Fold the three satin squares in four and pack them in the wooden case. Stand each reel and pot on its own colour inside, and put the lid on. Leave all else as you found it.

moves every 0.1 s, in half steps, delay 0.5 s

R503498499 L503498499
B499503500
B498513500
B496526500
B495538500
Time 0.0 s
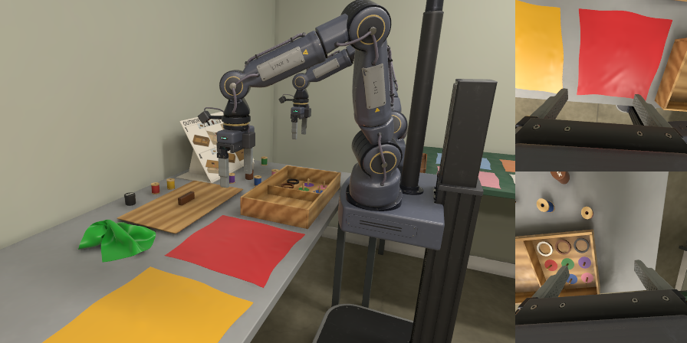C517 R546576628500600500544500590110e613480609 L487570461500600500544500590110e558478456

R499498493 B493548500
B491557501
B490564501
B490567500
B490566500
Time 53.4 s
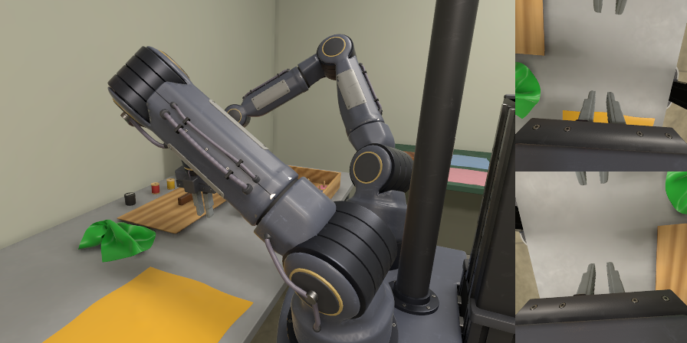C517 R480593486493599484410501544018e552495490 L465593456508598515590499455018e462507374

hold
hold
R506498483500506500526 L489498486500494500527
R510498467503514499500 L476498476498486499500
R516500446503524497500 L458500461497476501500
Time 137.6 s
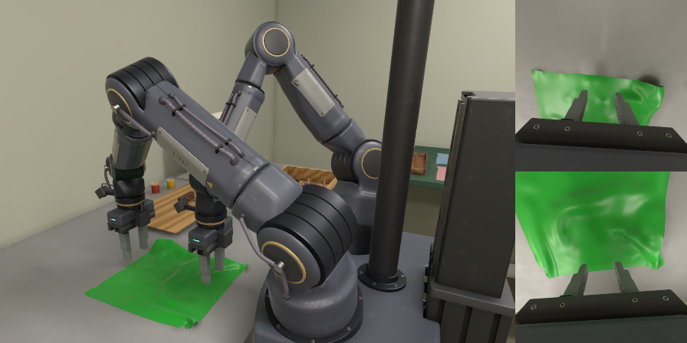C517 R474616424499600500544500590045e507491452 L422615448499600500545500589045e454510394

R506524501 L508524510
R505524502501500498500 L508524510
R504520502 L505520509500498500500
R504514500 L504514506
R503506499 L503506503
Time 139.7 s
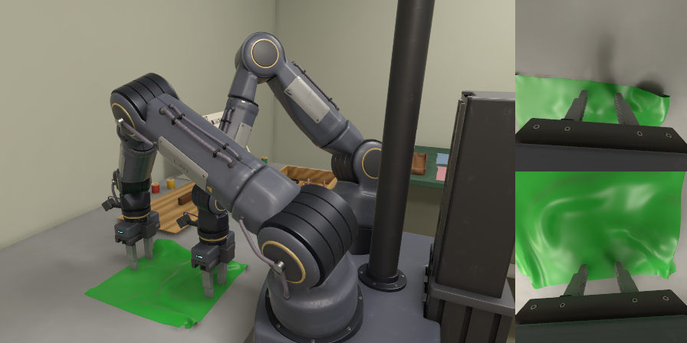C517 R476625425500600500544500590045e501496449 L424625452499600500543500590045e453516399

hold
L503504499
R502502501500500500504
R502502501500500500504 L503504497498500499493
R502502501500500500504
L503504499500500500493
R502504501
R503504499500500500493 L502504496500500500493
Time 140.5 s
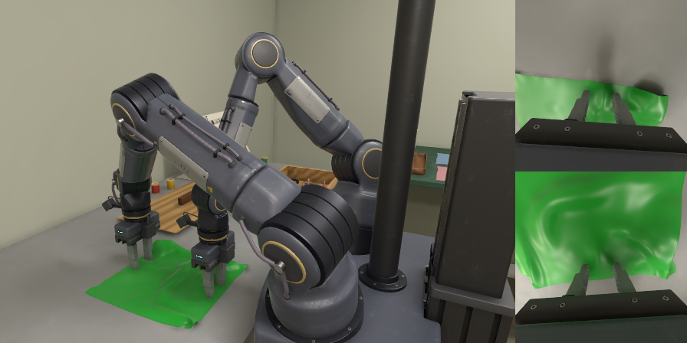C517 R475625425500600500544500590038e501497449 L424625452499600500543500590038e453516399

hold
R503502499500500500493 L503504497498500499493
hold
R502504501500500500493 L503504499500500500496
hold
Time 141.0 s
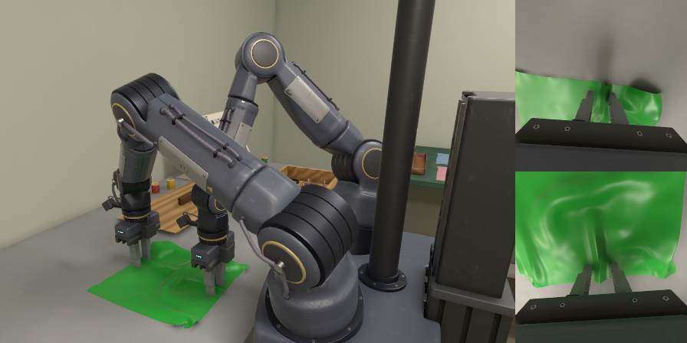C517 R475625425500600500544500590026e501497449 L424625452499600500543500590018e453516399

R502504501500500500496 L502506496500500500497
hold
R502502501500500500497 L502504496
R502504501
R502504501500502500497
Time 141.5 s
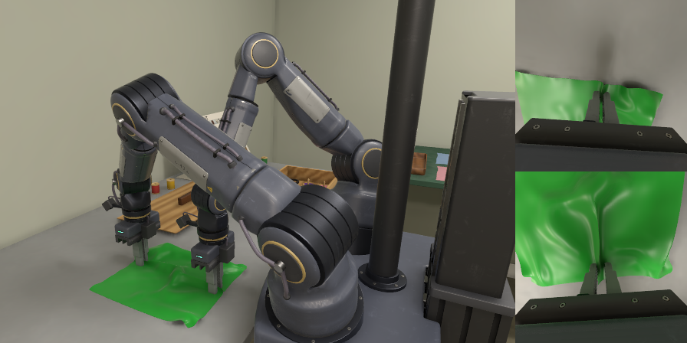C517 R475625425500600500544500590012e501497449 L424625452499600500543500590005e453516399

L502506496498500499504
R502502501502500501500
R502504501502500501504
L502504496
hold
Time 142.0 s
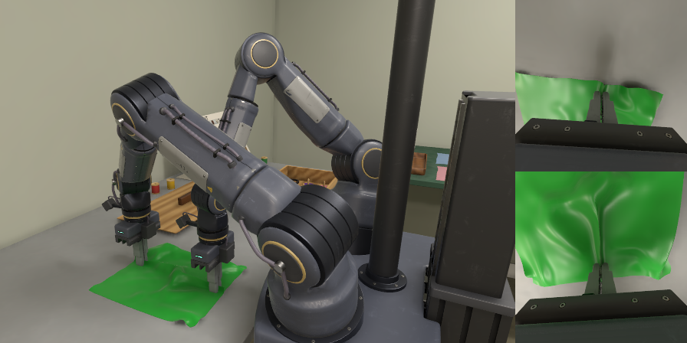C517 R475625425500600500544500590002e501497449 L424625452499600500544500590002e453516399

hold
R502502501
L501506498
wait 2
R504492502 L503494497
R504478502 L503480499
R504460502 L502460501
R505448502 L503448503
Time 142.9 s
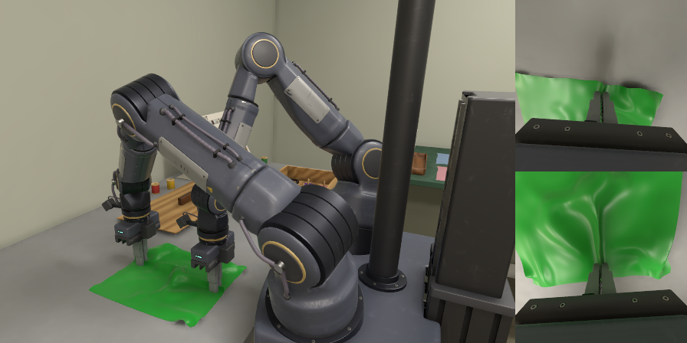C517 R475625425500600500544500590002e501497449 L424625452500600500544500590002e453517399

R508444506 L502442505
R509444509498498499500 L503444508
R508448510 L503446508
R508448510 L505446509
R510450511 L506448511
R510450516 L507450514
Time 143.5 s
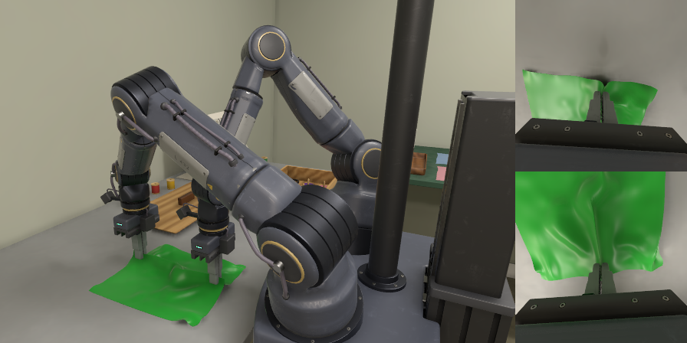C517 R476618425500600500544500590002e506492451 L424619452500600500543500590002e455513397

R512452521 L510450518
R515454524 L512452523
R517454525 L513452525
R517452530 L514452528
R518456532 L515454531
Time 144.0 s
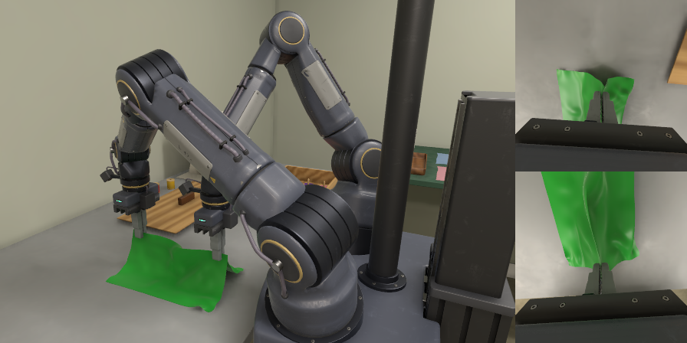C517 R478605428500600500543500590002e516485459 L425605455500600500544500590002e458507396

R518458532 L516458533
R516466527 L514466528501502498500
R512476521 L512476521
R508486510 L507486510
hold
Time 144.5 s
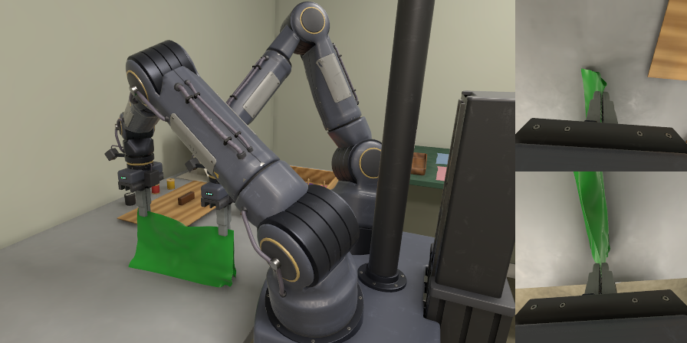C517 R481592434500600499543500590002e528479466 L427593460500600500543500590002e462503397

hold
hold
hold
hold
hold
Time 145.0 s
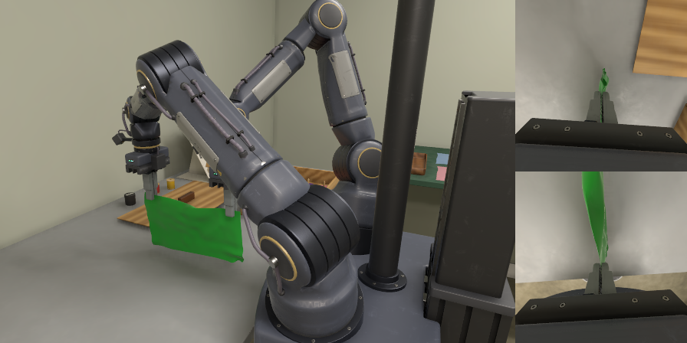C517 R484585441500600499543500590002e538477470 L430585467501600500544500590002e464503400

hold
hold
hold
hold
hold
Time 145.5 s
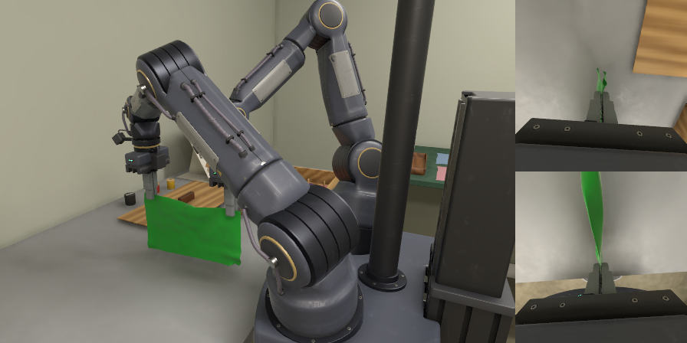C517 R485585441500600500543500590002e538477470 L430585467501600500544500590002e464503400

hold
hold
hold
hold
B500498500
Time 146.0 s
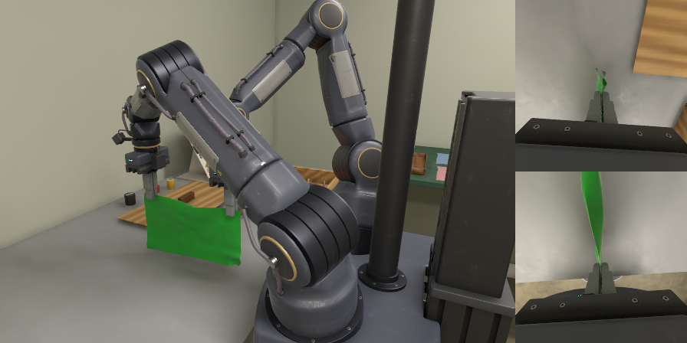C517 R485585441500600500543500590002e538477470 L430585467501600500544500590002e464503400

B498491500
R502500501 B495479500
L505498502 B492465500
R506498505499500502500 L508498506499500502500 B490454500
B488445500
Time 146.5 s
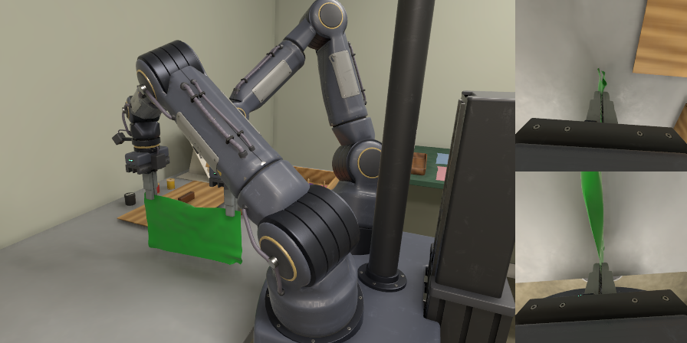C517 R485585441500600500543500590002e538477470 L430585467501600500544500590002e464503400

B487438500
B486435500
R502500501 B486436500
B486437500
B488444500
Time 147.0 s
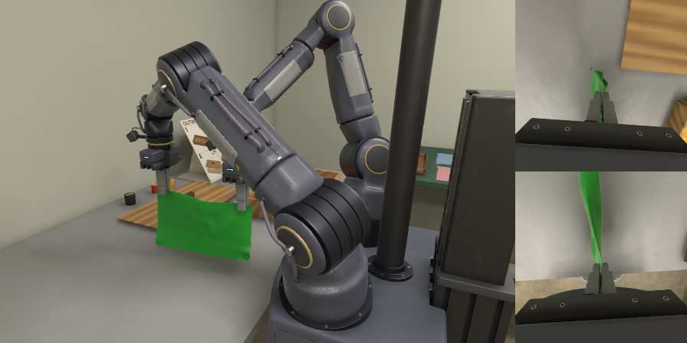C517 R493585451500600500543500590002e546477481 L438585477501600500544500590002e473503411

B490453500
B492463500
B494475500
L500498496 B497489500
hold
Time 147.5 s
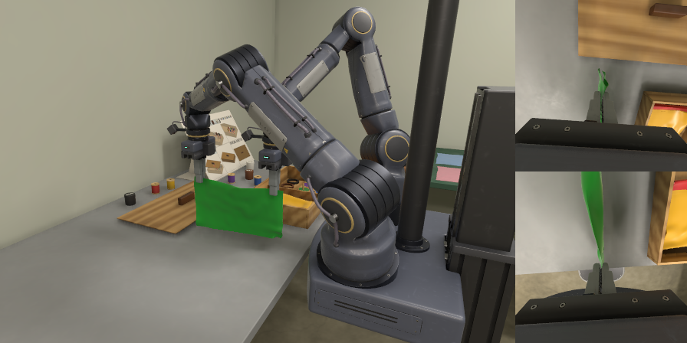C517 R514585478500600499543501590002e567477507 L459585504500600500544500590002e493503437

hold
hold
hold
hold
hold
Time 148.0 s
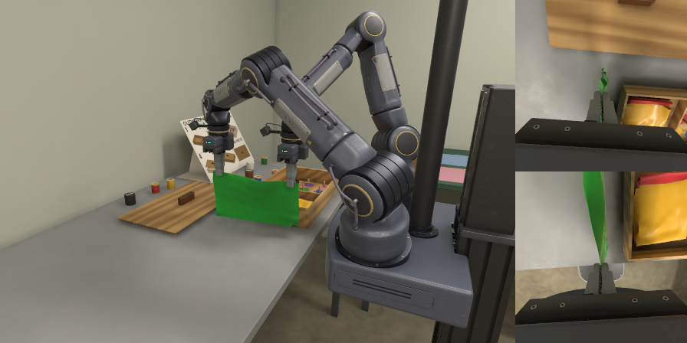C517 R525585491500600499543501590002e577477520 L470585517500600500544500590002e504503450

hold
hold
hold
R500510496 L500508496
R498520490 L499518493
